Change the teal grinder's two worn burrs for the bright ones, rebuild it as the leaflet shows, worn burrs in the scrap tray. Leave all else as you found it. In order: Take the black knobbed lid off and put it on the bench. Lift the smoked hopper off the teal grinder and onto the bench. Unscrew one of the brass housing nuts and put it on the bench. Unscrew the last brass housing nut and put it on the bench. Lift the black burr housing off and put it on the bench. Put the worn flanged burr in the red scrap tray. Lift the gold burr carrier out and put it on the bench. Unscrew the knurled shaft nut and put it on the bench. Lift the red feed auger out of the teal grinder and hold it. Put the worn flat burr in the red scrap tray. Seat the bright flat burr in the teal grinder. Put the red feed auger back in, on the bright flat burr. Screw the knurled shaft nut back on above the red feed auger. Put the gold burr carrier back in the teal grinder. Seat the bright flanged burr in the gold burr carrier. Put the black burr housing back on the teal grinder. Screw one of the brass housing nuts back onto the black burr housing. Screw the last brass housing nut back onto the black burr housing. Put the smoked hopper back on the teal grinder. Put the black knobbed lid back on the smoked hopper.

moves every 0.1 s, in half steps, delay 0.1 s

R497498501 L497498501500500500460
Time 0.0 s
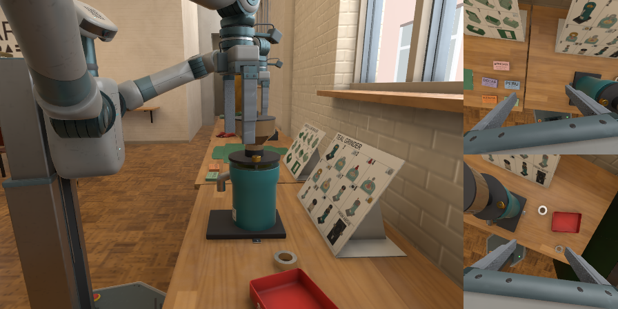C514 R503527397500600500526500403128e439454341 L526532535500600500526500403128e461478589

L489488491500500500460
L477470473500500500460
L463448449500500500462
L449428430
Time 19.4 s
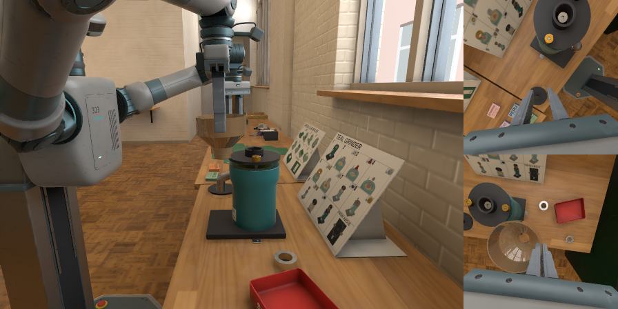C514 R492527404501600500500500400004e458466329 L502541505500600500424500435035e468485585

R469630456 L562502361499540497500e582494370
R477638468 L559508367499542497500
R481640479 L548518388499532497500
R485642485 L536528415499520497500
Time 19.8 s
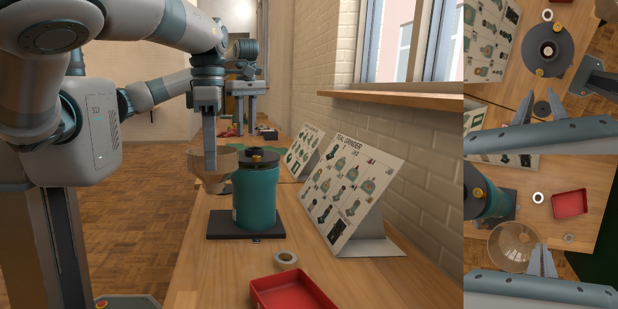C514 R488547397500600499500499400004e454477320 L512541484500600500412500453035e481483565

R489642491e516572483 L522524449
R492642494
R492640499
R494636499
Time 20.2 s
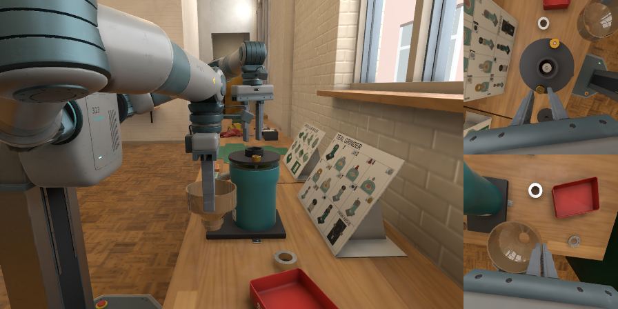C514 R486570395500600499499499400004e457489317 L516545475500600500409500458035e487486555

R496614500
R496588500503498499500
R497554503
hold
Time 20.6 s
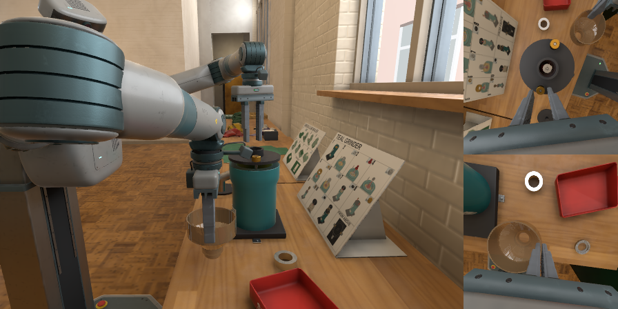C514 R486588395500600500500500400004e460499317 L516545475501600500409500458035e487486554

hold
R497500501500500500500
hold
hold
hold
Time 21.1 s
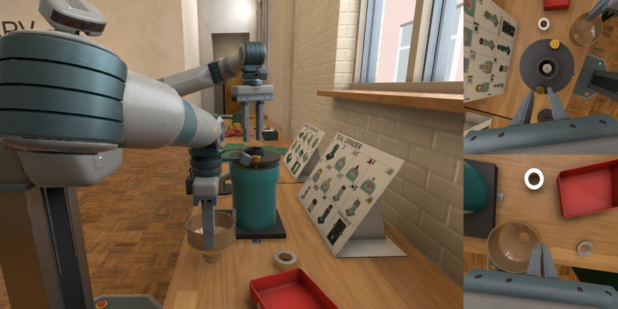C514 R486590395500600500500500400004e460502316 L516545475501600500409501458035e487486554

hold
R500496504 L498500504
R499496506 L498500506
hold
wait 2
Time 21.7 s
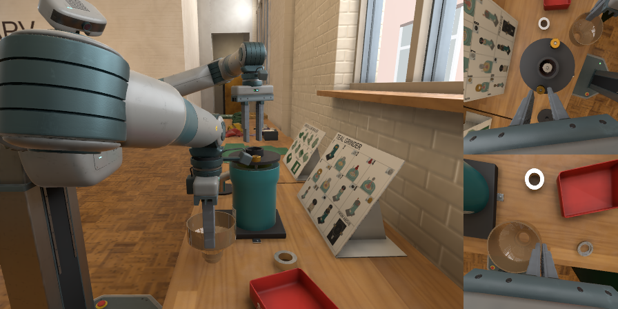C514 R486590395500600500500500400004e461502317 L516545475501600500409501458035e487486555

hold
R497510501e506500507 L498512499
R497522501 L500526500
R499522502 L500538500
R497514501500500500530 L499540502
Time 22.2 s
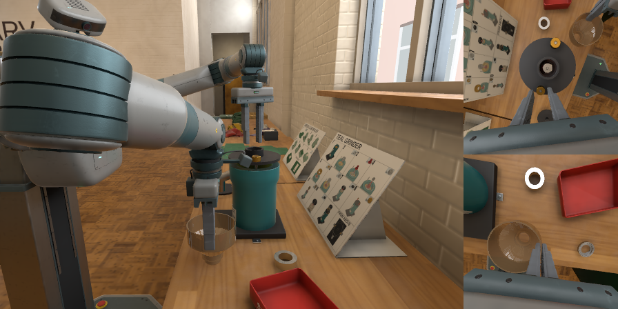C514 R486592395500600500500500400004e461502317 L516547475501600500409501458035e487487555

L497528501
R497496501 L497514501500494500479
L497504501499454502500
R499492502500502500500 L497500501499410502500e497486497
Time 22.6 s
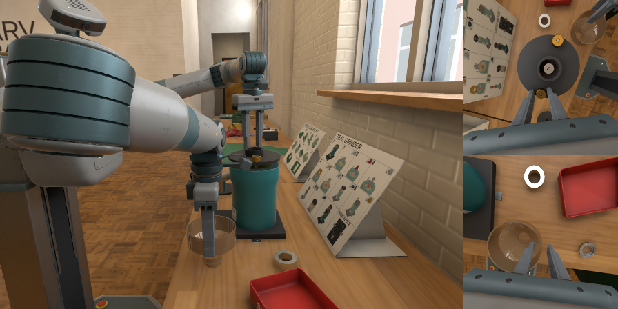C514 R486593395500600500500500400034e461502317 L516552475500600500410500457023e488490555

R499474502500514500500 L499500502500372500500
R499448502500530500500 L499500502500354500500e493472497
R500416500500550500500 L499500502500348500500
R497392501500564500500 L499500502500346500500e492468494
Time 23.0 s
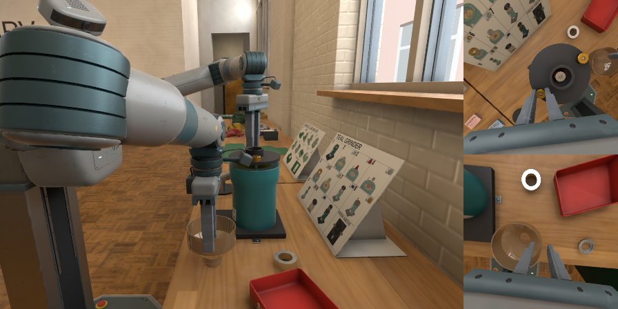C514 R486589395500600500492500400034e461501317 L516552475500600500454500411022e487487555

R499376502500572500500 L499500502500346500500
R497368501498576499500 L499500502500344500500
R497366501500578500500e476424505 L499500502500344500500e489466491
R499366502500578500500 L499500502500344500500
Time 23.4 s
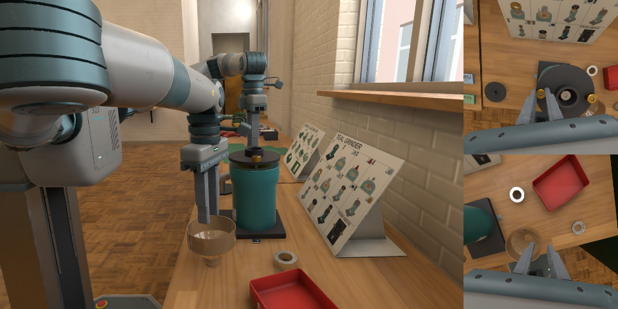C514 R486570395501600500455500411034e457492316 L516552475500600500535500406022e486482554

R497368501499578502500 L499500502500344500500
R497372501499576502500 L499500502500344500500e489466489
R497386503499568502500 L499500502500346500500
R497408503500554500500 L498500504500346500500e487458486
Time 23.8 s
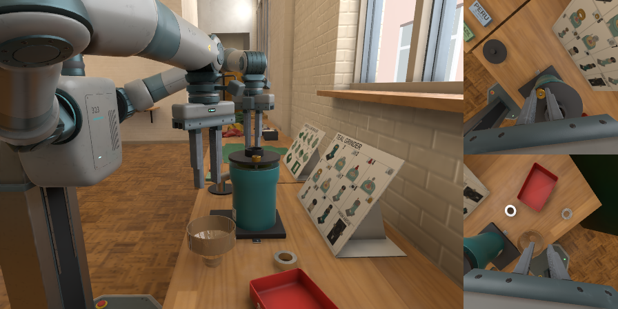C514 R486550395500600500422500437034e453480317 L516552475500600500593500463022e484476553

R497440503500536500500 L498500504500346500500
R499468502 L498500504500344500500
L498500504500344500500e485458480
R499494502 L498500504500344500500
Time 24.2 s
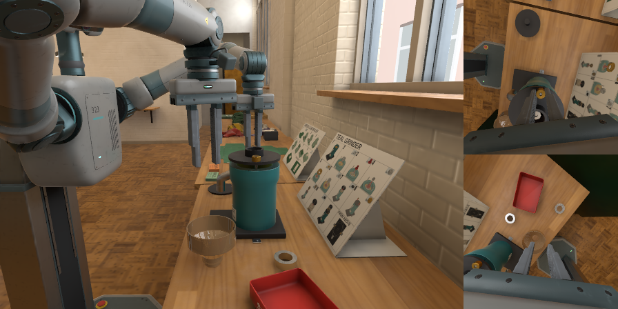C514 R486541395500600500411500453034e450474318 L516552475500600500590500543022e481469551

L498500504500344500500
L498500504500344500500e480452470
L498500504500346500500
L499500502500346500500
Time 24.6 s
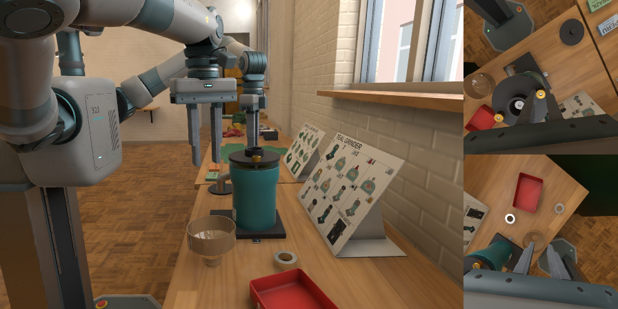C514 R486541395500600500411500454034e450474318 L516551475500600500529500596022e478462548

L497500501500346500500
L497500501500344500500e476448455
L497500501500344500500
L497500501500344500500
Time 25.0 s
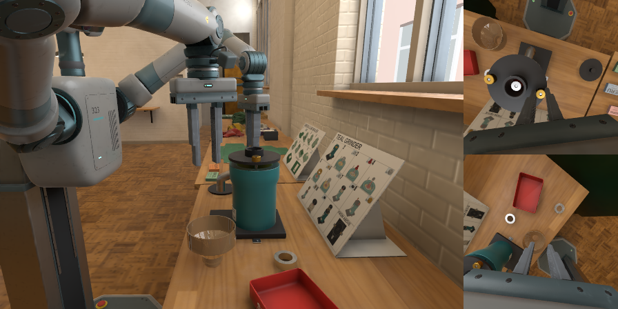C514 R486541395500600500411500454034e450474318 L516551475500600499449501586022e474454543

L497500501500346500500
L497500501500360500500
L497500501502438501500e509508499
L497500501502526501510e533550540
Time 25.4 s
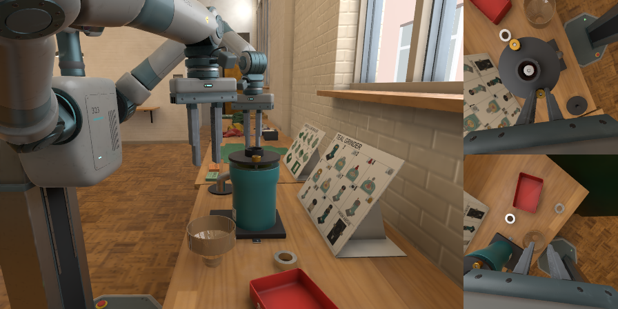C514 R486541395500600500411500454034e450474318 L516551475500600500403501524022e470446536

L499500502500600500500
L500498504500636500500
L500496504498650499500
L497496501500654500500
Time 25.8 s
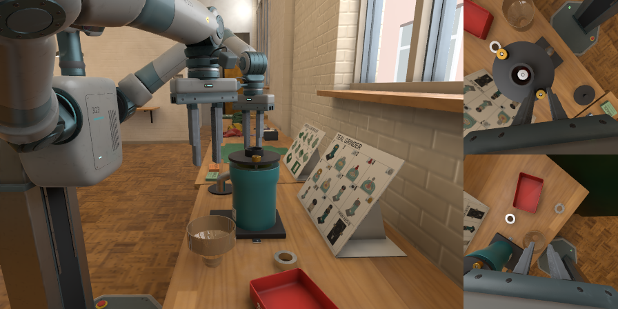C514 R486541395500600500411500454034e450474318 L516552475500600500423500564032e474453542

L497498501500654500500e526556531
L499500502500654500500
L499500502500654500500
L499498502500654500500
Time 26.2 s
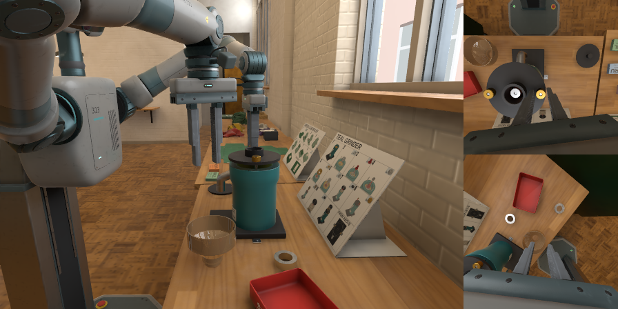C514 R486541395500600500411500454034e450474318 L516552475500600500495500600032e478462548

L497498501500654500500e521548518
L497498501500654500500
L497498501500654500500
L497498501500654500500e516544513
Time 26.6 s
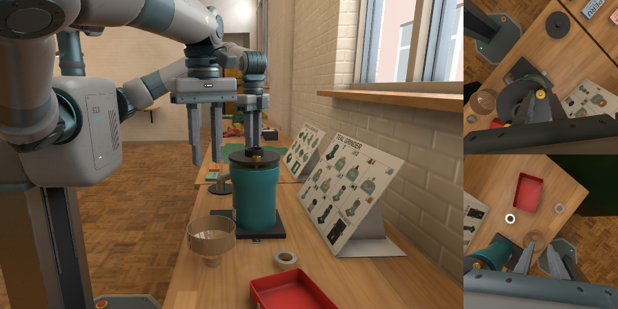C514 R486541395500600500411500454034e450474318 L516551475500600500570500571032e481469551

L498500504500656500500
L499500502500656500500
L499498502500656500500e514540508
L497498501500654500500
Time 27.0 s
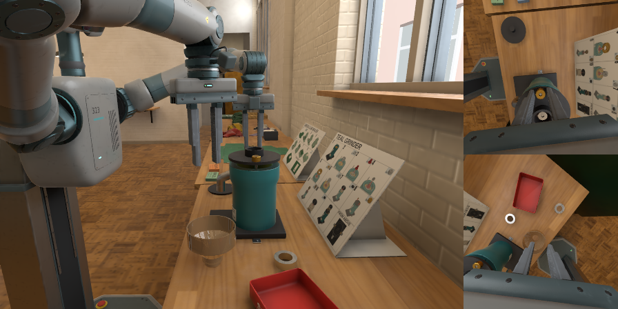C514 R486541395500600500411500454034e450474318 L516552475500600500600500496032e484476553

L497498501500654500500
L497500503500654500500e514538504
L497500501500654500500
L497500501500656500500
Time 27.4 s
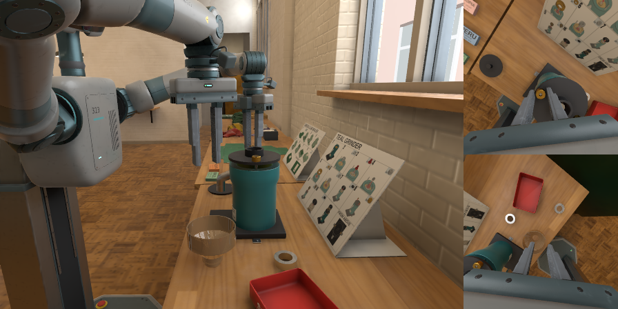C514 R486541395500600500411500454034e450474318 L516552475500600500564500423032e485482555

L497498501500656500500e512534498
L499498502500656500500
L497498501500654500500
L497498501501654498500e510530498
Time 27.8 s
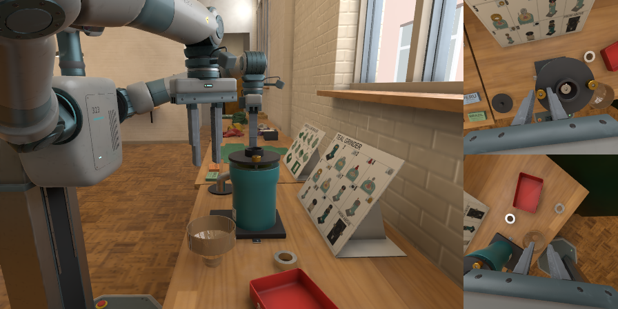C514 R486541395500600500411500454034e450474318 L516552475500600499486499401032e487487555

L497498501501654498500
L499498502501648498500
L497500501500610500500
hold
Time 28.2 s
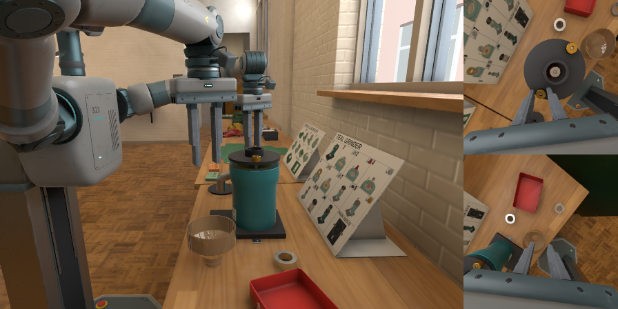C514 R486541395500600500411500454034e450474318 L516551475500600500419500441032e488491555

hold
hold
hold
hold
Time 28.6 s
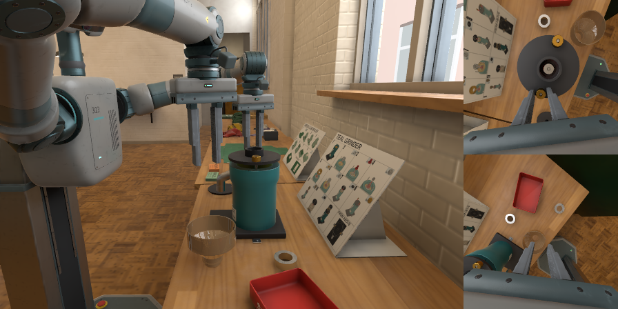C514 R486541395500600500411500454034e450474318 L516552475500600500409500458032e489493555

L498498504500454500482e496484498
L498498504500408500500
L499496502500370500500
L499496502500354500500
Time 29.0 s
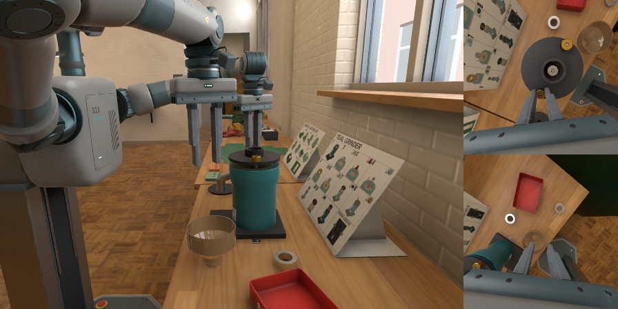C514 R486541395500600500411500454034e450474318 L516552475500600500423500436022e488492555

L499496502500348500500e493470495
L499496502500344500500
L499496502500344500500
L499496502500344500500
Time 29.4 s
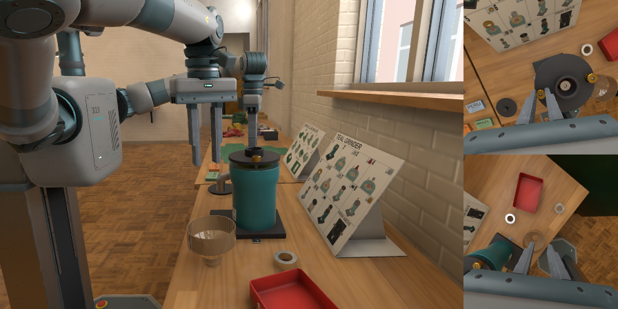C514 R486541395500600500411500454034e450474318 L516552475500600500494500400022e487487555

L499496502500346500500e492468494
L499496502500346500500
L499496502500344500500
L499496502500344500500e489462491
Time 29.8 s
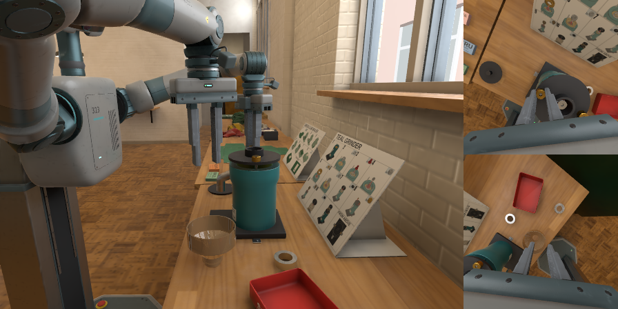C514 R486541395500600500411500454034e450474318 L516552475500600500569500428022e486483555

L499496502500344500500
L499496502500346500500
L499496502500344500500
L499496502500344500500e487458486
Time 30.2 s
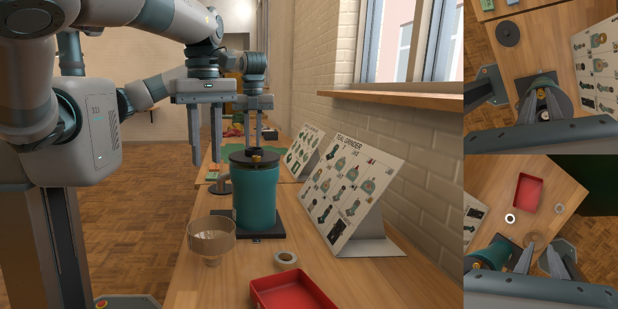C514 R486541395500600500411500454034e450474318 L516552475500600499600500503022e484477554

L499496502500344500500
L499496502500346500500
L499496502500346500500
L499496502500346500500e483456478
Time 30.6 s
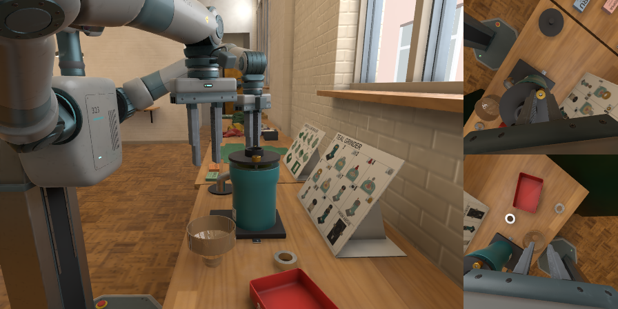C514 R486541395500600500411500454034e450474318 L516552475500600500565500576022e482470552

L499496502500344500500
L499496502500344500500
L499496502500344500500e480450470
L499496502500344500490
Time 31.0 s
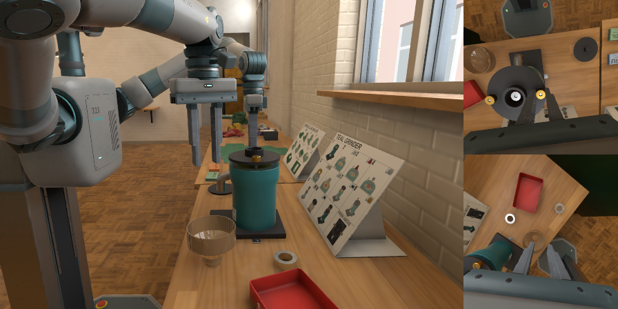C514 R486541395500600500411500454034e450474318 L516552475500600500488500599022e479463549

L499496502500344500500
L499496502500344500500
L499496502500346500500e475448457
L499496502500360500500
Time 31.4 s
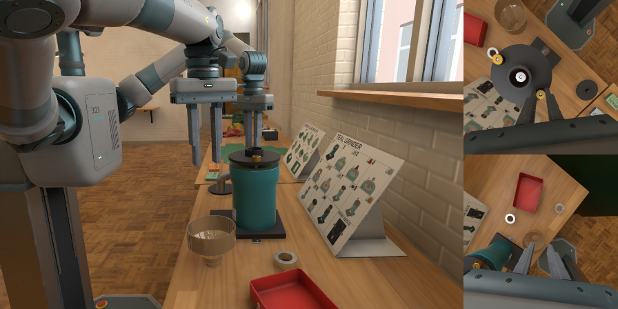C514 R486541395500600500411500454034e450474318 L516552475500600500418500557022e475455544

L499496502500438500500
L499496502500526500510
L499496502500600500500
L499496502500636500500
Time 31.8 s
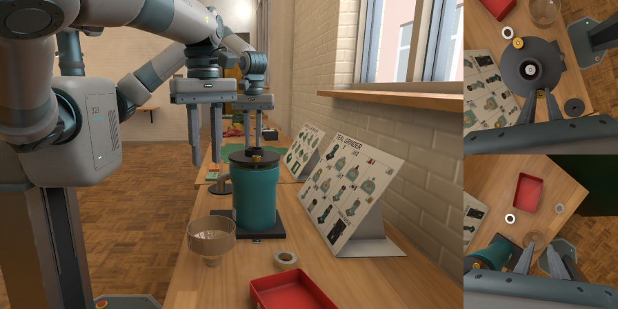C514 R486541395500600500411500454034e450474318 L516552475500600500405500531022e473451541

L499496502500652500500
L499496502500656500500e528554532
L497500503500656500500
L497500503500656500500
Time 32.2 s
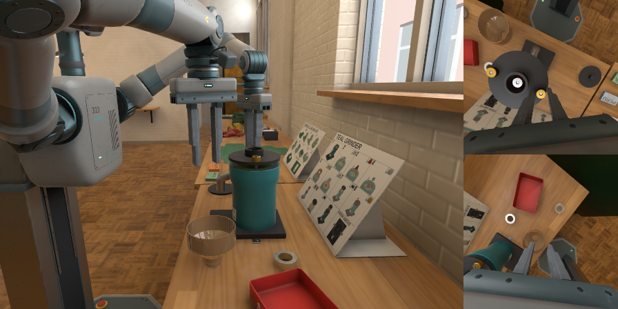C514 R486541395500600500411500454034e450474318 L516551475500600500455500589032e477458546

L497500503500654500500
L497500501500654500500e522552520
L499498502500654500500
L497498501500656500500
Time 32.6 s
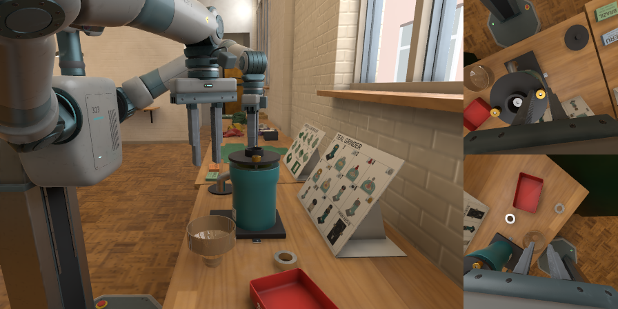C514 R486541395500600500411500454034e450474318 L516551475500600500536500593032e480466550

L499498502500656500500e518546514
L497500501500656500500
L497498501500654500500
L497500503500654500500e514540508
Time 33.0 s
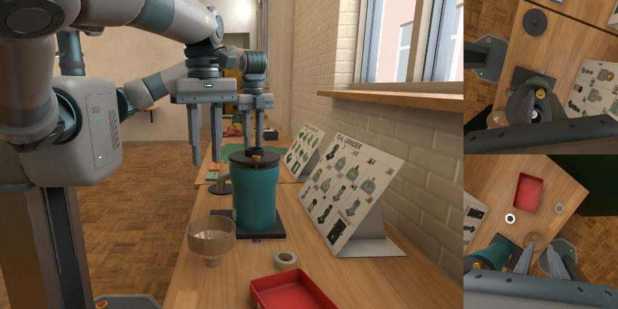C514 R486541395500600500411500454034e450474318 L516551475500600500593500536032e483473552

L497498501500654500500
L499498502500654500500
L499498502500656500500e513538506
L499498502500656500500
